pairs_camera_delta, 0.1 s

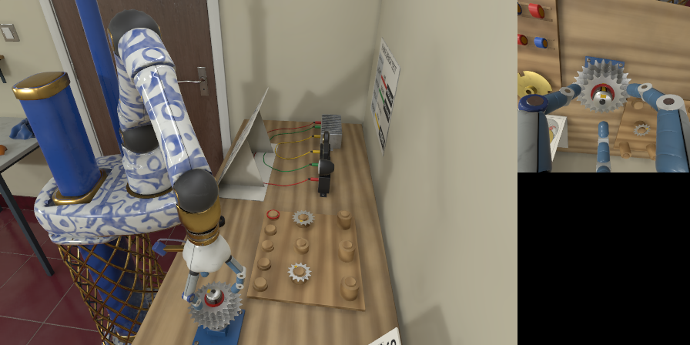R -97 240 704, 3 83 55, 52 -48 70, 76, tips 0 -46 146, 40 23 146, -40 22 146. Base. Camera 1553, -3 -84 -55

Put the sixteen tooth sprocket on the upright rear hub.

position x=+9 y=-20 z=+3 rotation rx=-0.2 ry=-4.2 rz=-2.7 grip=+1 thumb thumb_x=+0 thumb_y=+0 thumb_z=+0 index index_x=+0 index_y=+1 index_z=+0 middle middle_x=+0 middle_y=+0 middle_z=+0 | base forward=+0 left=+0 turn_left=+0.0
